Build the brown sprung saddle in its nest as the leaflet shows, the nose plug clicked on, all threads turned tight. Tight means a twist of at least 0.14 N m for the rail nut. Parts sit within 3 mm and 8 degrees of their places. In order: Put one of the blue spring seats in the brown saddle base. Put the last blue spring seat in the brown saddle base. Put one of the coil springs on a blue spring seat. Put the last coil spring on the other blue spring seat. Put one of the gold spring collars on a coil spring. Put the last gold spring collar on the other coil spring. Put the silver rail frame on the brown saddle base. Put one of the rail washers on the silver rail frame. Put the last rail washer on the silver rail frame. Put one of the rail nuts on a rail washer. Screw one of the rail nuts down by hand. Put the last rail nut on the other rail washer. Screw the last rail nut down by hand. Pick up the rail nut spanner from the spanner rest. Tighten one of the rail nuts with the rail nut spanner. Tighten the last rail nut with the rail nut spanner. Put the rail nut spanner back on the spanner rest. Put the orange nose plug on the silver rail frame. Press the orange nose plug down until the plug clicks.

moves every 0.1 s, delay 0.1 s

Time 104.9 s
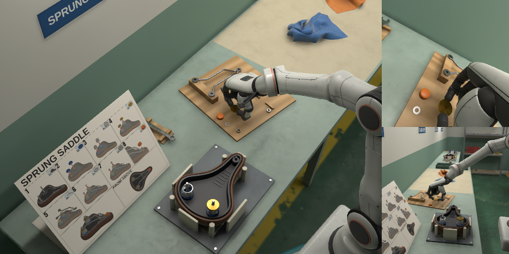C551 R541802522497600504445495584017t524539655i525590657m509564589r486561580l469559572e611689416

R489465472500494499500
R484473462500492499500
R481482457499490500500
R479487453499488500500
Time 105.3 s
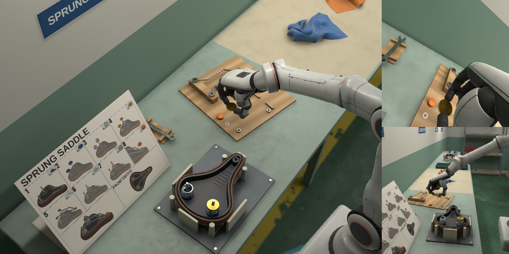C551 R535791510497600505438495578017t524539655i525590657m509564589r486561580l469559572e615687407

R479488453499488500500
R479489452498488500500
R479488453498488501500
R479488453499488501500
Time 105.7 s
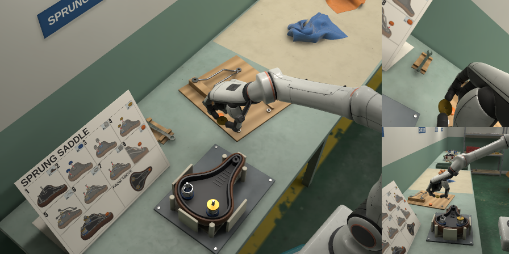C551 R525786487497600504424495564017t524539655i525590657m509564589r486561580l469559572e621685396

R479488453499488500500
R480489454498488500500
R479489454498488501500
R479488453498488501500
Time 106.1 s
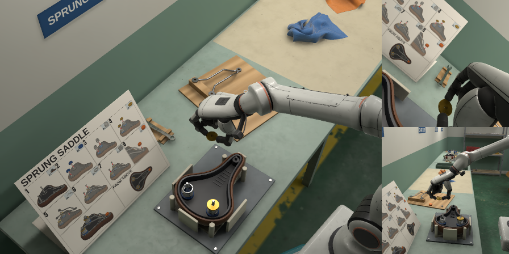C551 R515780467496600503413495550017t524539655i525590657m509564589r486561580l469559572e626685392

R479488454499488500500
R479488454499489500500
R479488453498489501500
R480490454498490501500
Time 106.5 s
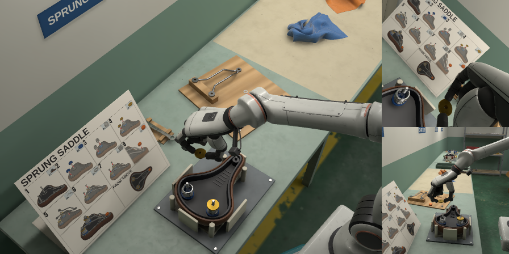C551 R507776449496600503407495537017t524539655i525590657m509564589r486561580l469559572e628685391

R481494457499492500500
R484502465
R489511475
R495515486498499501500
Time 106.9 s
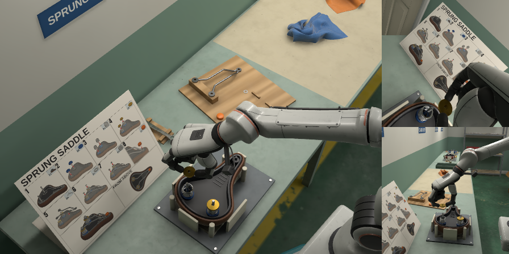C551 R499776432497600503404496528017t524539655i525590657m509564589r486561580l469559572e628685392

R499512495
R501506500
hold
hold
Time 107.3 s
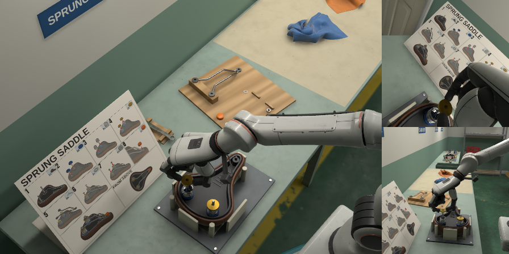C551 R498780430496600501404496527017t524539655i525590657m509564589r486561580l469559572e627685392

R500500500
R500502500
R500503501
R501504501
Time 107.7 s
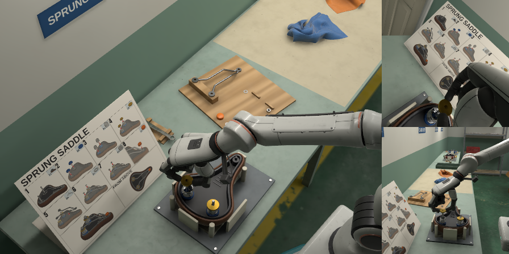C551 R498780430496600501404496527017t524539655i525590657m509564589r486561580l469559572e627685392

R501504500
R501504500
R501504500
R501505500
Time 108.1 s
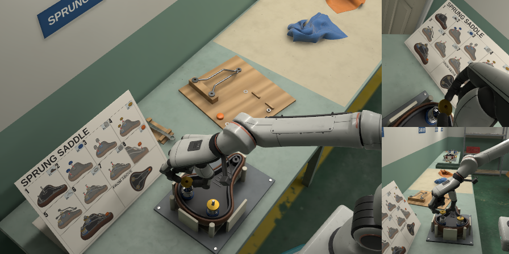C551 R498783430496600501404496527017t524539655i525590657m509564589r486561580l469559572e626685392

R501504500
R501504500
R500504500
R500504500
